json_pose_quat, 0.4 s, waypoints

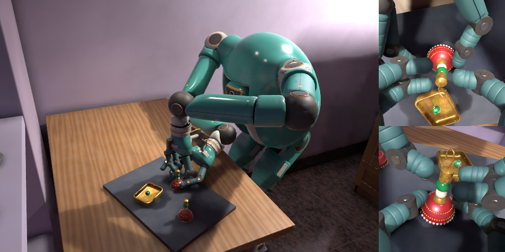R 536 245 37, 91 24 -33, 32 -92 22, 45, tips 0 -25 145, 12 57 147, -12 19 147. L 532 247 62, 0 0 -100, -3 100 0, 19, tips 0 19 129, 12 -17 130, -12 -18 130. Base. Camera 902 924 663, -44 -75 -49, -87 49 4
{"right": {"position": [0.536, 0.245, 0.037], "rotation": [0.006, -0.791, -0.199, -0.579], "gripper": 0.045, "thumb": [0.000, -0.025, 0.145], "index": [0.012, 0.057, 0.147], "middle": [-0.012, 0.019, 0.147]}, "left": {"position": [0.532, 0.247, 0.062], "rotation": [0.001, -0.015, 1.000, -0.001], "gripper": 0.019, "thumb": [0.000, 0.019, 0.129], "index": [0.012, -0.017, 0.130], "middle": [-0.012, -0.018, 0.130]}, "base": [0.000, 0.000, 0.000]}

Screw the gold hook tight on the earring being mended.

{"right": {"position": [0.536, 0.246, 0.037], "rotation": [0.006, -0.791, -0.200, -0.578], "gripper": 0.031, "thumb": [0.000, -0.021, 0.144], "middle": [-0.012, 0.012, 0.145]}, "left": {"position": [0.533, 0.245, 0.062], "rotation": [0.001, -0.236, 0.972, 0.000], "thumb": [0.000, 0.018, 0.129], "index": [0.012, -0.016, 0.130], "middle": [-0.012, -0.017, 0.131]}, "base": [-0.001, 0.000, 0.000]}
